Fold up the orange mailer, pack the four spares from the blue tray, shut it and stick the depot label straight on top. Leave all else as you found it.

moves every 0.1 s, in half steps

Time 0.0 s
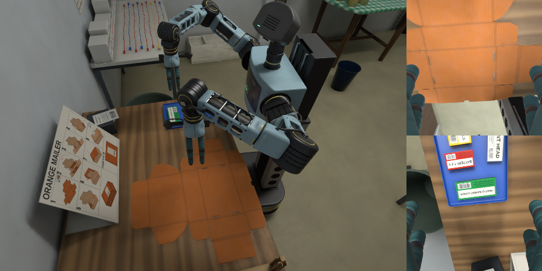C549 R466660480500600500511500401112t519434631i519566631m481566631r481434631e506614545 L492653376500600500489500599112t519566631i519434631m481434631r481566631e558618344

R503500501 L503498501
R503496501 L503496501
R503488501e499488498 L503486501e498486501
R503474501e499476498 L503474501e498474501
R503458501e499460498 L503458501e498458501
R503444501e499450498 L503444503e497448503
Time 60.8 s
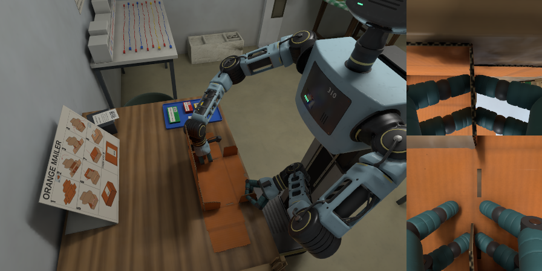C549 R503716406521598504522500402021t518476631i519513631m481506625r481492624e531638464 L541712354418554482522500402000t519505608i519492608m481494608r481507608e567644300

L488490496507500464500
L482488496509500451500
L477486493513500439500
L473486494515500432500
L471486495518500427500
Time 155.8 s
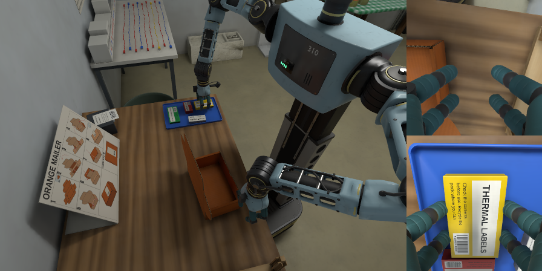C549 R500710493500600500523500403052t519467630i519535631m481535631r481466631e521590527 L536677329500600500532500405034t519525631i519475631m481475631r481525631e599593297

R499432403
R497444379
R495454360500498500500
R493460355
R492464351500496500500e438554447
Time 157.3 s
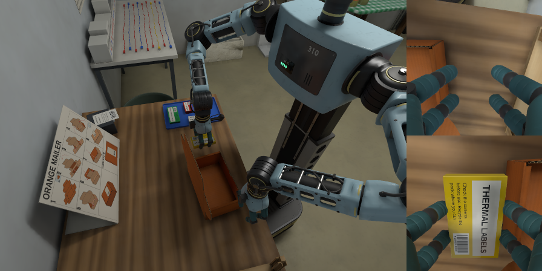C549 R499692411500600500529500404052t519467630i519535631m481535631r481466631e495614484 L536677329500600500532500405034t519525631i519475631m481475631r481525631e599593297

R535498353498496501500
R539500354498496501500
R542502361498496501500 L503498501
R534500400
R521500444
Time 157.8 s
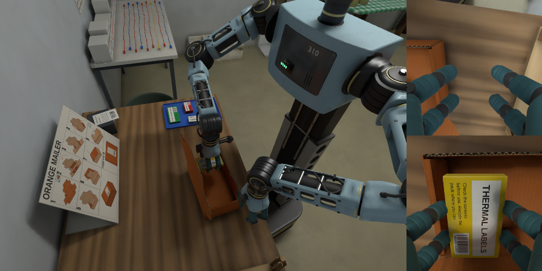C549 R506692384501600501532501405052t519467630i519535631m481535631r481466631e497620457 L537677329500600500532500405034t519525631i519475631m481475631r481525631e600593297

hold
hold
hold
hold
hold
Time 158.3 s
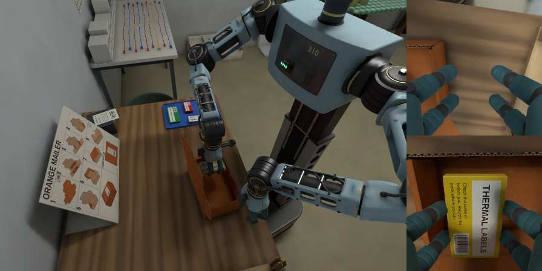C549 R507693381500600500532500405052t519467630i519535631m481535631r481466631e498620455 L537677329500600500532500405034t519525631i519475631m481475631r481525631e600593297

hold
hold
R499498504
hold
hold
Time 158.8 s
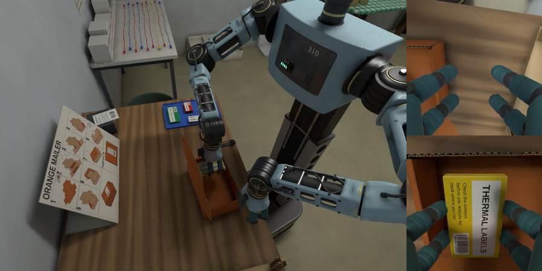C549 R507693381500600500532500405052t519467630i519535631m481535631r481466631e498620455 L537677329500600500532500405034t519525631i519475631m481475631r481525631e600593297

hold
R496526499
R491556499
R489580499
R487586500e522524478
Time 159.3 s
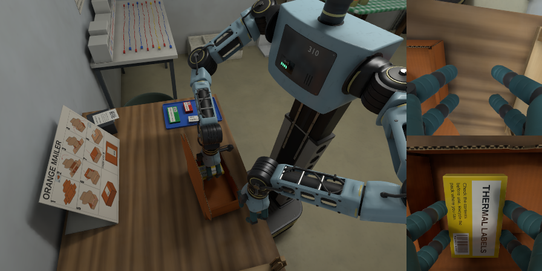C549 R506701380501600500532500405052t519467630i519535631m481535631r481466631e500623454 L537677329500600500532500405034t519525631i519475631m481475631r481525631e600593297

R490580501
R494572502
R496560501
R499548503
R501532502
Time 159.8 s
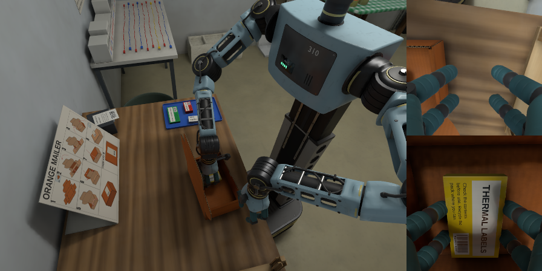C549 R505714380501600500532500405052t519467630i519535631m481535631r481466631e504627450 L537677329500600500532500405034t519525631i519475631m481475631r481525631e600593297

hold
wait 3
Rt500511499i500481497m500481497r500517497
Rt500504499i500494499m500494499r500506499
Rt500499500i500501500m500501500r500499500
Rt500497500i500503500m500503500r500497500
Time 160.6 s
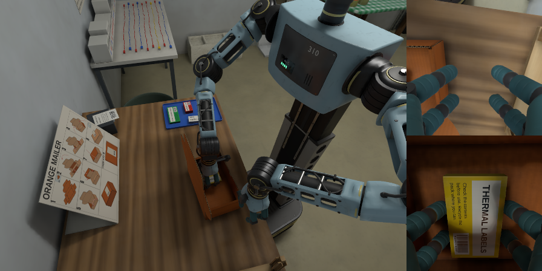C549 R505716380500600500532500405055t519465631i519537631m481537631r481465631e505628450 L537677329500600500532500405034t519525631i519475631m481475631r481525631e600593297

Rt500495500i500505500m500505500r500495500
Rt500493500i500506500m500506500r500493500
Rt500495500i500503500m500504500r500495500
hold
R501492504
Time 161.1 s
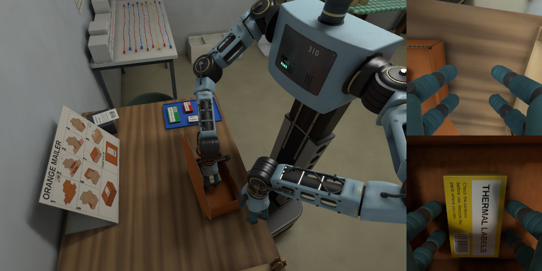C549 R505716380500600500532500405067t519459631i519541631m481542631r481459631e505628450 L537677329500600500532500405034t519525631i519475631m481475631r481525631e600593297

R501454504
R499410504
R499382515500504500500
R496380531500510500500
R491406568502524499500e462462576
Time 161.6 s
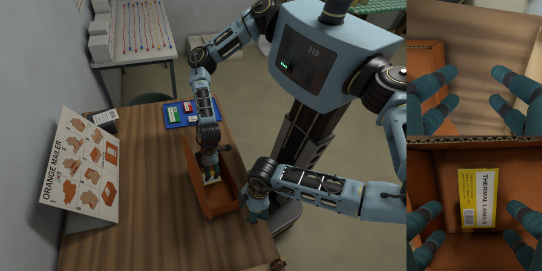C549 R504698382500600499529499404067t519459631i519541631m481542631r481459631e499623455 L537677329500600500532500405034t519525631i519475631m481475631r481525631e600593297

R485438606502538499500e470468605
R481466633502552499500
R479482646502558499500
R477490651502562499500
R474494650501566497500
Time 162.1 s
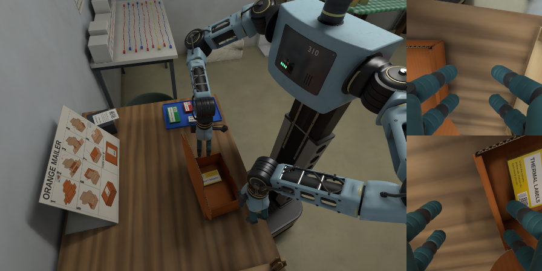C549 R500692408499600499494499400067t519459631i519541631m481542631r481459631e496617479 L537677329500600500532500405034t519525631i519475631m481475631r481525631e600593297

R470498643501570497500
R463502635502576499500
R457506622502578499500
R453510611502580499500
R448512602502580499500
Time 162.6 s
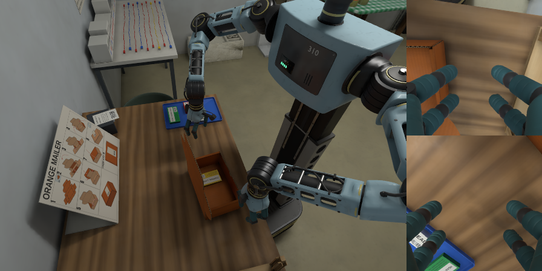C549 R492693432500600500446500416067t519459631i519541631m481542631r481459631e502611502 L537677329500600500532500405034t519525631i519475631m481475631r481525631e600593297

R442514598500580500500
R436516598500580500500
R433520601501580502500e520468540
R426524607503576501500
R421528611503570501500
